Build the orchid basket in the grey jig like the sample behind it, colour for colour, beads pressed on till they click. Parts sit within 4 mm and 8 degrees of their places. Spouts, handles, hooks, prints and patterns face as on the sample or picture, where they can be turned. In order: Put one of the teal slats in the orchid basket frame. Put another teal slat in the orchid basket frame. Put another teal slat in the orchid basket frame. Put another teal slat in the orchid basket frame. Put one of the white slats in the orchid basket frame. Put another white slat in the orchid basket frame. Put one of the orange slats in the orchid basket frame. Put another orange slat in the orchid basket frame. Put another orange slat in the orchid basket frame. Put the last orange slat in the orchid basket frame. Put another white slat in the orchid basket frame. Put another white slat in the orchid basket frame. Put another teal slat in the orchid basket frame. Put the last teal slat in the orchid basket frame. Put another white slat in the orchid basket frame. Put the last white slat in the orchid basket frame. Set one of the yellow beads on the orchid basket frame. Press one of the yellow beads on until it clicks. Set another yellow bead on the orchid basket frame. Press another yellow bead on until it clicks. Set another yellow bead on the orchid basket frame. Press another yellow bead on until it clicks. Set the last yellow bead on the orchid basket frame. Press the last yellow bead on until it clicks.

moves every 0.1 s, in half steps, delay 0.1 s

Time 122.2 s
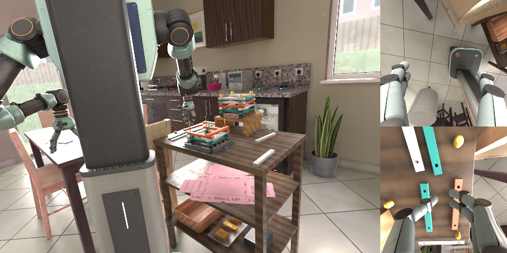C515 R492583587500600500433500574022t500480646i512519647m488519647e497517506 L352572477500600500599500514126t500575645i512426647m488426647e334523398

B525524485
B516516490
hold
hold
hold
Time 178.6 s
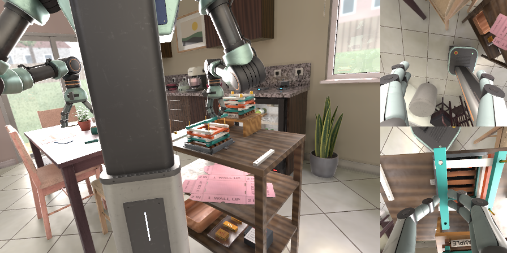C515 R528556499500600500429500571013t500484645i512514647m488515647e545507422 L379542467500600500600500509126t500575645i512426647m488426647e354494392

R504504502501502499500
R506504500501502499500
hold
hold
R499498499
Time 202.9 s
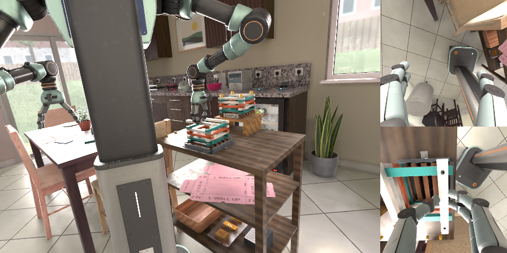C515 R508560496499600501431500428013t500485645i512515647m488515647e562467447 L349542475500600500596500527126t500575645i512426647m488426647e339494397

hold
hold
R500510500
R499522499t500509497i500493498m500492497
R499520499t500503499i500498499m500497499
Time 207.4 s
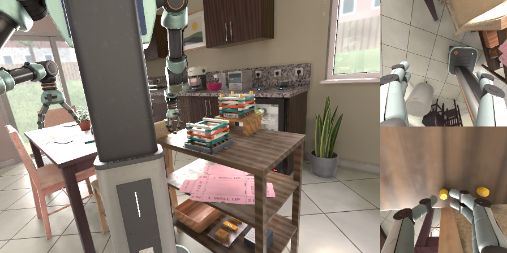C515 R467592576500600500429500429023t500480645i512519647m488520646e484502504 L349542475500600500596500527126t500575645i512426647m488426647e339493397

R501502499t500504499i500495498m500497499
R501500499t500500501i500499500m500499500
Rt500503499i500498499m500497499
Rt500501501i500500501m500499501
Rt500502499i500499500m500499500
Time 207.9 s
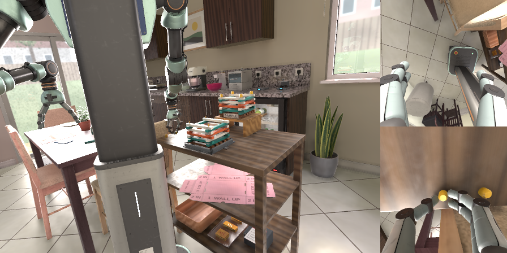C515 R467593576500600500429500429015t500483645i512515646m488516646e484502505 L349542475500600500596500527126t500575645i512426647m488426647e339493397

Rt500503499i500498500m500498500
Rt500504499i500497499m500497499
hold
Ri500497499
Ri500496499
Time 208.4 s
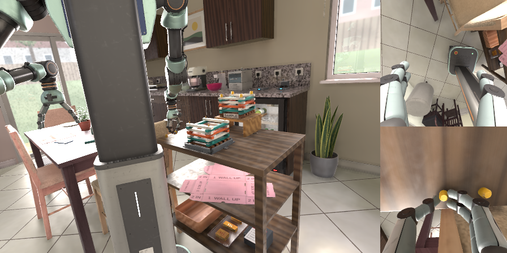C515 R467593576500600500429500429011t500486645i512515646m488513646e484502505 L349542475500600500596500527126t500575645i512426647m488426647e339493397

hold
R501494499m500499500
R502474496
R505450490
R513438472t500503499
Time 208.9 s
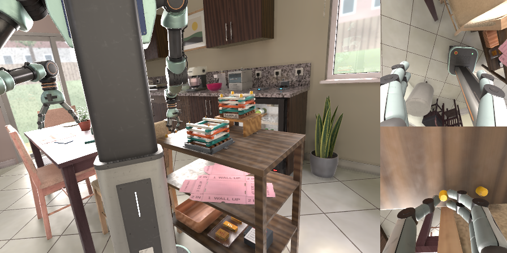C515 R467589576500600500429500429011t500486645i512514646m488513646e484503504 L349542475500600500596500527126t500575645i512426647m488426647e339493397

R518432451
R525434432
R529440419
R533444411
R534448407
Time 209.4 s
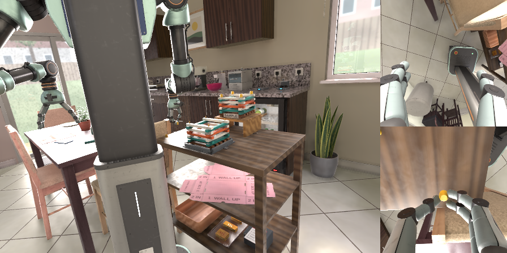C515 R473572560500600501429501429010t500486645i512515646m488512646e492511485 L349542475500600500596500527126t500575645i512426647m488426647e339493397

R537454404
R540460401
R542464400
R543470402
R544474400
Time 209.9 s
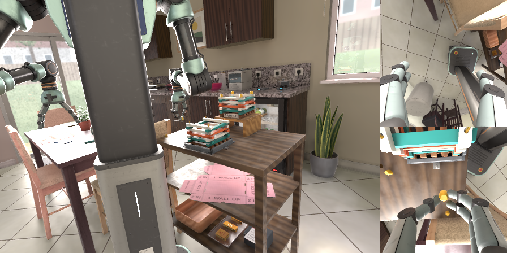C515 R483561534500600501429501429010t500486645i512515646m488512646e507511461 L349542475500600500596500527126t500575645i512426647m488426647e339494397

R544478403
R538484417
R529492436499498501500
R516498464
R505500487
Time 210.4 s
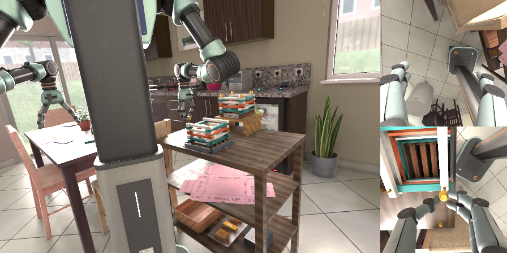C515 R493557512500600500430500429010t500486645i512515646m488512646e530499443 L349542475500600500596500527126t500575645i512426647m488426647e339494397

hold
hold
hold
hold
hold
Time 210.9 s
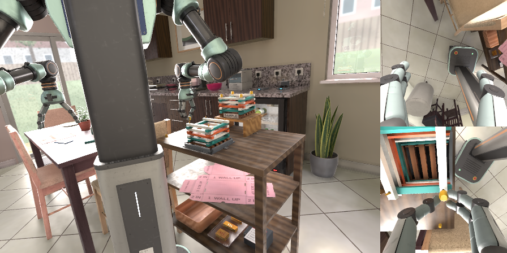C515 R493557511500600500430500429010t500486645i512515646m488512646e532498442 L349542475500600500596500527126t500575645i512426647m488426647e339494397

R501500499
hold
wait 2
R500502500
R500504500500502500500
R500508500
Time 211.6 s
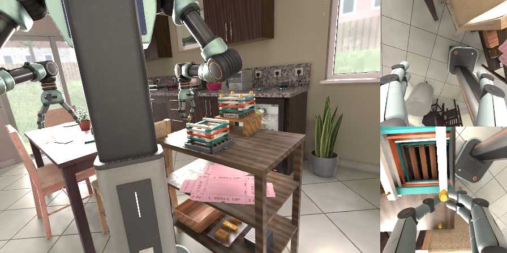C515 R493557511500600500430500429010t500486645i512515646m488512646e532498442 L349542475500600500596500527126t500575645i512426647m488426647e339494397

R500508500
R500510500
R500510500
R499508499
hold
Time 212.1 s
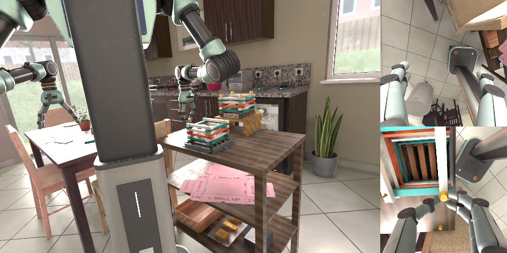C515 R493560512500600500429500429010t500486645i512515646m488512646e530499442 L349542475500600500596500527126t500575645i512426647m488426647e339494397

R501498499
hold
hold
hold
hold
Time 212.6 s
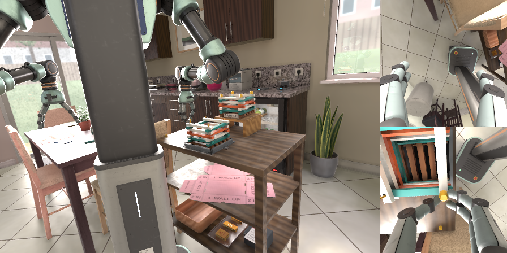C515 R493560512500600500429500429010t500486645i512515646m488512646e530499441 L349542475500600500596500527126t500575645i512426647m488426647e339494397

hold
hold
R500500500t500502499i500497499
R500502500t500501500i500499500
R500502500t500499500i500501500m500501500
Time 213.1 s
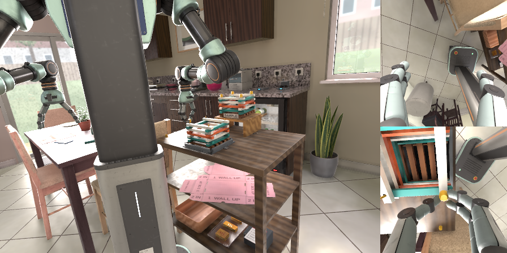C515 R493560512500600500429500429010t500486645i512515646m488512646e530499441 L349542475500600500596500527126t500575645i512426647m488426647e339494397

R500502500501498499500t500497500i500502500m500503500
Rt500496500i500504500m500504500
R500500497500500500500m500504500
R500498497t500497500i500502500
R500496500499500501500m500503501
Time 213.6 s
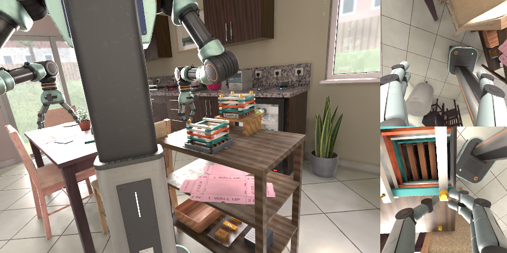C515 R493561512500600500430500429018t500482645i512518647m488516646e529500441 L349542475500600500596500527126t500575645i512426647m488426647e339494397

R501488501495500507500
R503480503491500511500t500499501m500502501
R509482513485500513500i500501500
R515488522482500516500
R516494523485500516500
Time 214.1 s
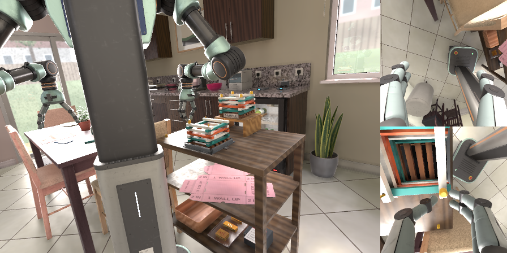C515 R493558512494600494430491429022t500480646i512519647m488519647e538496448 L349542475500600500596500527126t500575645i512426647m488426647e339494397

R512502516490500512500
R507510507493500507500
R500516500
R500522497
R501528499i500500501
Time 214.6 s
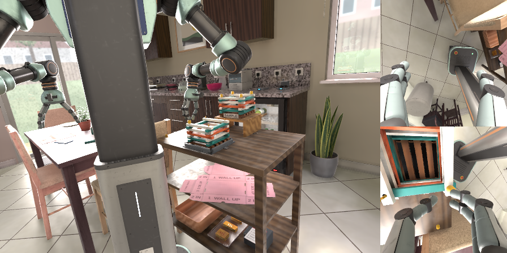C515 R496558516484597484431477431022t500480646i512520646m488519647e545492458 L349542475500600500596500527126t500575645i512426647m488426647e339494397

R503534500
R504538502i500501505
hold
Ri500503509
hold
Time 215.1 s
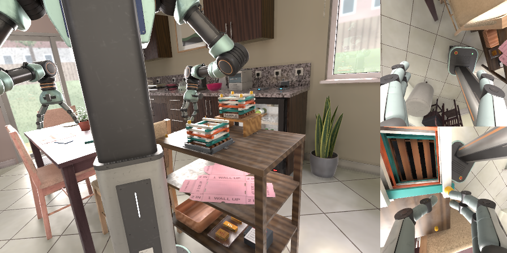C515 R495560515484597482432476431021t500480646i512518641m488519647e543494458 L348542474500600500596500527126t500575645i512426647m488426647e339494397

Ri500503510
R507528505i500504510
R501500504504502499500i500504510
R493474507501502499500i500505509
R473480527503504500500i500506506
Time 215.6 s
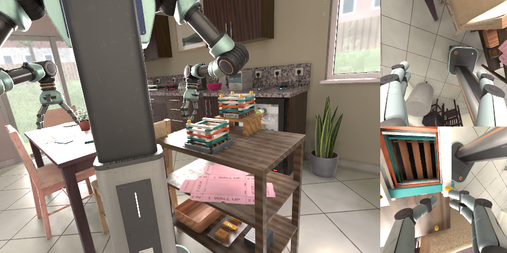C515 R495558516484597482432476431021t500480646i512517647m488519647e544493459 L349542474500600500596500527126t500575645i512426647m488426647e339494397

R459496548504506496500i500500499
R448516558506508492500i500498496
R440528565508510490500i500498495
R437534568508512490500i500499497
R437534571508512490500
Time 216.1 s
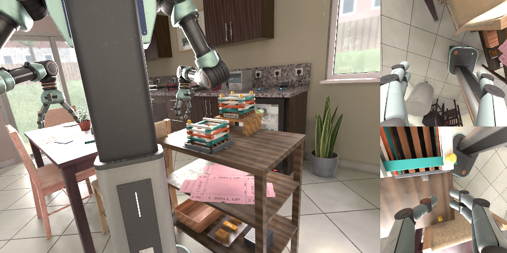C515 R484559529487598486426481435022t500480646i512520648m488519647e521507464 L349542475500600500596500527126t500575645i512426647m488426647e339494397

R437534571508512490500
R439534569509512492500
R439536569510512491500
R439536566510512491500
R440542565510514491500
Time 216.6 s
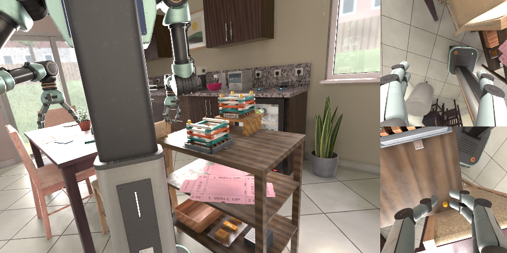C515 R467569549494600493418491443022t500480646i512519647m488519647e491512476 L349542475500600500596500527126t500575645i512426647m488426647e339494397

R448548558509512492500
R461546541507508496500
R479540522504506499500
R494524508
hold
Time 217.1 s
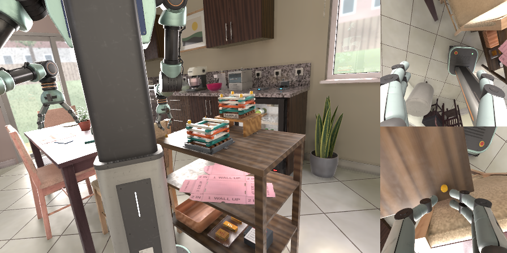C515 R454582562500600499413500450022t500480646i512519647m488519647e478509488 L349542475500600500596500527126t500575645i512426647m488426647e339494397

hold
hold
hold
hold
R502516496501498499500
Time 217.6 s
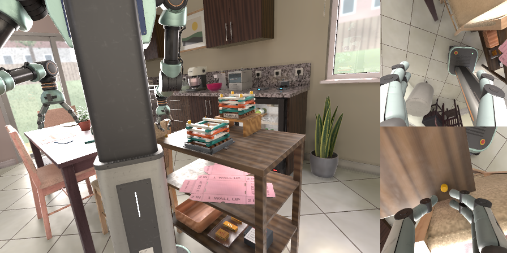C515 R454583563500600500413500451022t500480646i512519647m488519647e478509488 L349542475500600500596500527126t500575645i512426647m488426647e339494397

R503534494
R502536496500498500500
R501530499
R501524499
R501518499t500504500i500496500m500497500
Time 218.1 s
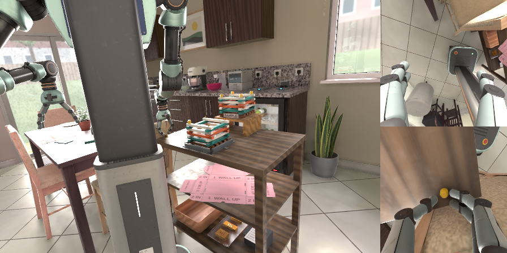C515 R454591562500600500414500449022t500480646i512519647m488519647e477508490 L349542475500600500596500527126t500575645i512426647m488426647e339494397

R501508499t500504498i500497499m500497499
R501502499t500503500i500497500m500497500
R501500499t500503499i500498499m500498499
Rt500502500i500497500m500498500
Rt500504500i500495500m500496500
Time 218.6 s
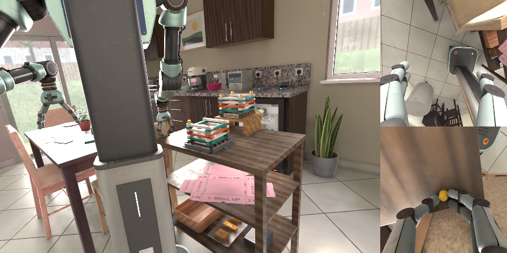C515 R454593562500600500414500449014t500484645i512516646m488516646e477508491 L349542475500600500596500527126t500575645i512426647m488426647e339494397

hold
Rt500501500i500499500m500501500
Rt500503498i500498498m500500499
hold
Rt500505498i500495498m500497499
